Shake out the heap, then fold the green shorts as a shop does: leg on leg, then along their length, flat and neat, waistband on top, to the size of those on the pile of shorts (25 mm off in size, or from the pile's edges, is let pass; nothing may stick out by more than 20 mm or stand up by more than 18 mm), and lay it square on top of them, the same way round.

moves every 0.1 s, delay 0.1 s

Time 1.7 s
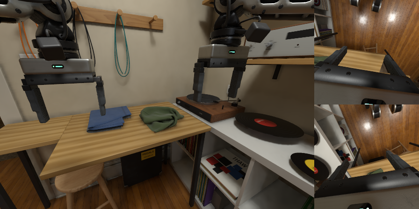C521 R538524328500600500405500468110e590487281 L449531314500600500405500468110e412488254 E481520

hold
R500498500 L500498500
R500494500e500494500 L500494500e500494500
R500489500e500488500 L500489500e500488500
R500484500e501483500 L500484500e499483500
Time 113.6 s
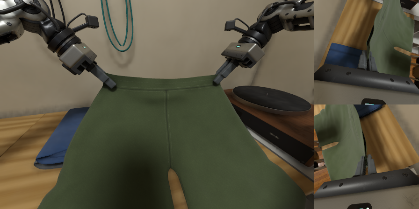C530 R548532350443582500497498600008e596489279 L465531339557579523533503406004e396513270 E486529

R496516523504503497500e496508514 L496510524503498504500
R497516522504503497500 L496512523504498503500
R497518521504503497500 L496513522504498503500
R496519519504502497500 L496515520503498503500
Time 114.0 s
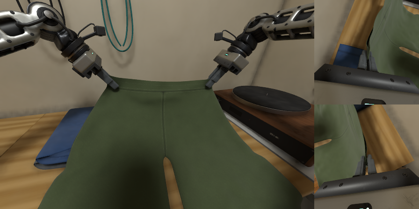C530 R546539360447585507501492600008e593491285 L463536349552581528535509407004e401514273 E486529

R497520518503502498500e496510512 L496517519503498503500
R498521518503502498500e499513513 L497518519503498502500
R498522518503502498500 L497518519503498502500
R498522517503502498500 L497517518503498503500
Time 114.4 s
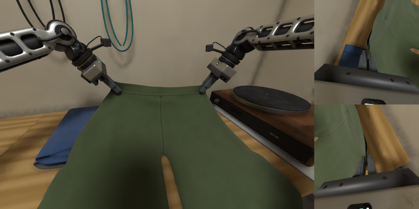C530 R545548368450586512503488599008e591495291 L462543357548581532537514408004e404517277 E486529

R497522516503502497500 L497519518503498503500
R497522516503502497500 L497519518503498502500
R497522517504502498500 L496519518503498502500
R498522516504502498500 L497520517503498503500
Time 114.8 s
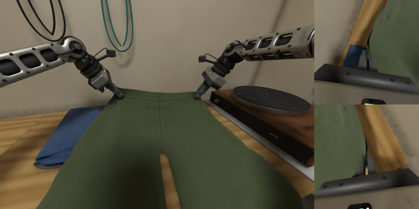C530 R544558375454587517506484598008e587499296 L460552365545582537539519410004e407521280 E486529

R498523515503502498500 L497520517503498503500
R498522515503502497500 L497518515503498502500
R498521514503502497500 L497516514503498502500
R499518511502502498500 L498513512502498502500
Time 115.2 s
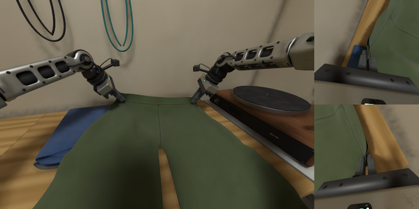C530 R542568382458588522508479597008e584503301 L459560372541581541541524412004e411525282 E486529

R500515508502502499500 L499510509502499502500
R500508505 L499506505
hold
R500500500
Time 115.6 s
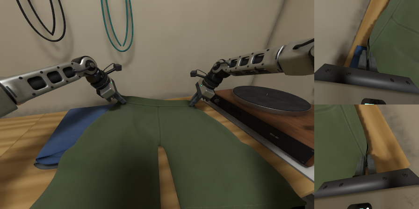C530 R542573385459588525509477597008e582505304 L459564375539581543541527413004e413527284 E486529

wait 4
R500499501500500500505
R500499502500500500510
R499499502500500500504
R498499503500500500504
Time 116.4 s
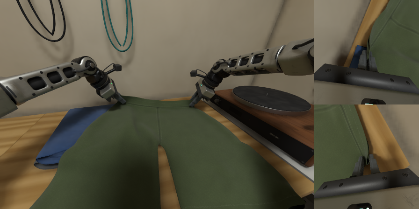C530 R542573385459588525509477597018e582506304 L459564375539581543541527413004e413527284 E486529

R499498504
R499498503500500500509
R499497503
R500495504500500500509
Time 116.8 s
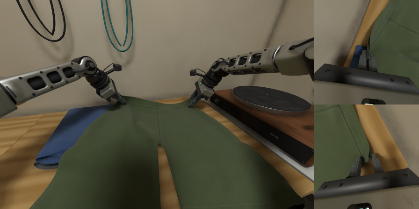C530 R542572386459588525509477597030e581506305 L459564375539581543541527413004e413527284 E486529

R501488504
R503479505500500500508
R505469504
R506464502500499501503
